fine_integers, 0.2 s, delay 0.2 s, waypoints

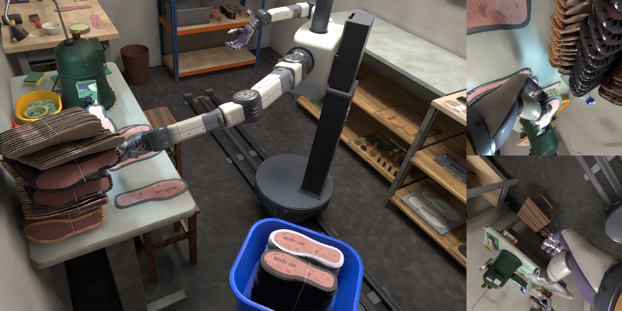R 551 -151 925, 53 85 2, 13 -6 -99, 47, tips 15 16 124, 21 78 126, 4 78 126, -13 78 122, -28 80 109. L 520 839 902, 99 1 12, -12 -12 99, 0, tips 16 -35 124, 21 -50 125, 5 -48 126, -13 -47 122, -28 -49 109. Base. Camera -267 1540 1706, 30 -70 -65, -89 -45 6
55097,-15112,92467,-15447,3299,-5498,4694,1489,1577,12435,2103,7774,12560,390,7769,12563,-1278,7774,12195,-2782,8024,10932,51957,83911,90199,11957,10679,13630,0,1608,-3459,12440,2093,-4989,12532,506,-4770,12559,-1272,-4717,12176,-2758,-4912,10946,0,0,0

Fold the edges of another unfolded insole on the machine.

55006,-15054,92500,-15450,3337,-5506,4700,1496,1568,12436,2100,7780,12557,394,7775,12559,-1275,7718,12195,-2778,8043,10930,52136,83807,90191,11958,10688,13526,18,1592,-4779,12025,2037,-4437,12321,503,-4093,12183,-1269,-4699,12167,-2752,-4959,10946,12,-19,3
